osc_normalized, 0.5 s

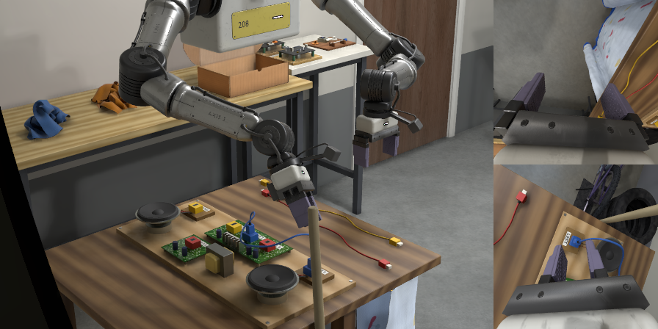R 677 -410 125, 61 -4 -79, 46 -79 39, 34. L 517 -22 106, 0 0 -100, 0 -100 0, 94. Base. Camera 1651 -1389 807, -71 60 -38, 65 76 -2

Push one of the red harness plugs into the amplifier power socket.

[0.076, 0.137, 0.163, -0.382, -0.058, 0.426, 0.27, 0.000, 0.000, 0.000, 0.000, 0.000, 0.000, -1.00, 0.000, 0.000, 0.000]
